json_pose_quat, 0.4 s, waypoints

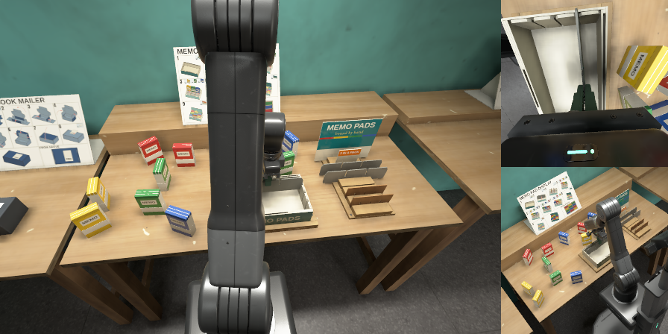R 448 -128 99, 0 0 -100, 100 0 0, 2. Base. Head -6 44. Camera -87 -9 698, 71 -8 -70, -11 -99 0
{"arm": {"position": [0.448, -0.128, 0.099], "rotation": [0.002, -0.707, -0.707, 0.000], "gripper": 0.002}, "base": [0.000, 0.000, 0.000], "head": [-0.110, 0.771]}

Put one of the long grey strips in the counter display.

{"arm": {"position": [0.448, -0.128, 0.068], "rotation": [-0.001, -0.711, -0.704, 0.000], "gripper": 0.000}, "head": [-0.108, 0.771]}
